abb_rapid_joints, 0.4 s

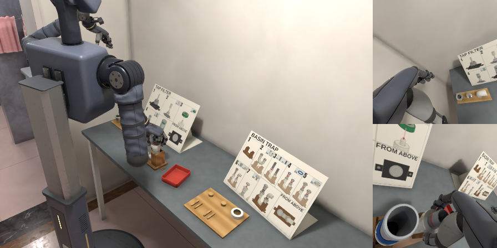R joints -5 9 -39 110 -34 -102 87, 366 -144 136, 0 -1 -100, 57 -82 1, 50, tips 16 11 124, 24 76 125, 6 77 126, -10 42 57, -22 42 51. L joints 74 63 -45 124 69 -98 50, 485 273 545, 0 0 -100, -100 0 0, 96, tips 15 12 123, 21 -106 124, 4 -106 125, -13 -107 122, -28 -104 102. Torso joints 919. Base. Camera -703 -885 1001, 77 41 -50, 48 -87 3
T_ROB_R: MoveAbsJ [-4.7,9.1,-38.9,110.4,-33.9,-102.2,87.4], vmax, fine, tool0;
T_ROB_R: g_MoveTo 50.3;
T_ROB_R: Set_thumb [15.6,11.5,124.3];
T_ROB_R: Set_index [23.9,76.4,125.3];
T_ROB_R: Set_middle [6.4,77.2,125.6];
T_ROB_R: Set_ring [-10.3,42.2,56.6];
T_ROB_R: Set_little [-21.8,41.8,51.5];
T_ROB_L: MoveAbsJ [73.6,62.8,-45.1,123.5,69.1,-97.6,50.2], vmax, fine, tool0;
T_ROB_L: g_MoveTo 96.0;
T_ROB_L: Set_thumb [15.1,12.0,123.1];
T_ROB_L: Set_index [21.1,-105.7,124.2];
T_ROB_L: Set_middle [4.0,-106.2,125.3];
T_ROB_L: Set_ring [-12.5,-106.9,121.5];
T_ROB_L: Set_little [-28.1,-104.4,102.2];
Set_torso [918.6];
Set_base [0.0,0.0,0.0];

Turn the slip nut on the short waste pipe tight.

T_ROB_R: MoveAbsJ [-4.4,27.5,-44.7,119.1,-18.4,-81.4,68.7], vmax, fine, tool0;
T_ROB_R: g_MoveTo 64.1;
T_ROB_R: Set_thumb [15.2,7.1,124.3];
T_ROB_R: Set_index [23.9,85.0,125.3];
T_ROB_R: Set_middle [6.5,85.7,125.5];
T_ROB_R: Set_ring [-10.3,41.1,60.7];
T_ROB_R: Set_little [-21.3,40.6,55.6];
T_ROB_L: MoveAbsJ [73.6,62.7,-45.1,123.5,69.1,-97.6,50.1], vmax, fine, tool0;
Set_base [0.0,-0.1,0.0];
